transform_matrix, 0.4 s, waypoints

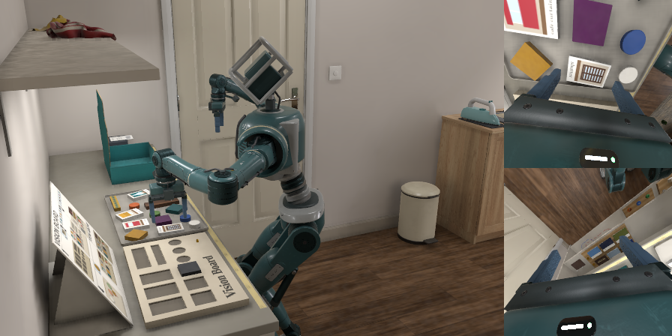R 280 -360 204, 0 0 -100, 0 100 0, 110. L 362 322 61, -1 0 -100, -92 -38 1, 96. Base. Camera -56 1843 767, 8 -94 -33, -100 -8 -2
right matrix: -1.000 -0.001 0.000 0.280 -0.001 1.000 0.000 -0.360 0.000 0.000 -1.000 0.204; gripper: 0.110
left matrix: 0.380 -0.925 -0.010 0.362 -0.925 -0.380 0.001 0.322 -0.005 0.009 -1.000 0.061; gripper: 0.096
base: 0.000 0.000 0.000

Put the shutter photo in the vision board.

left matrix: 0.372 -0.928 -0.002 0.362 -0.928 -0.372 -0.002 0.324 0.001 0.002 -1.000 0.025
